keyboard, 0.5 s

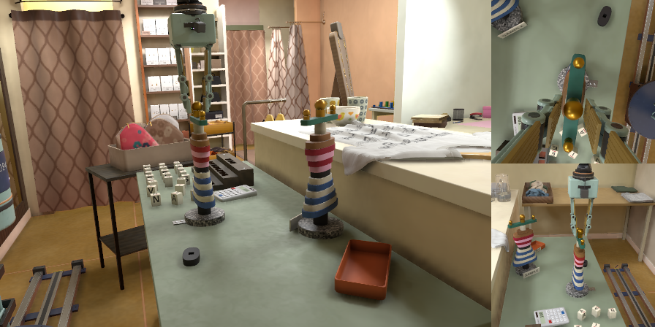R -143 65 1110, 0 100 0, -96 0 -28, 37. Base. Camera 416, -1 22 98, 100 4 0

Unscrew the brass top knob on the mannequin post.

> a1 e44
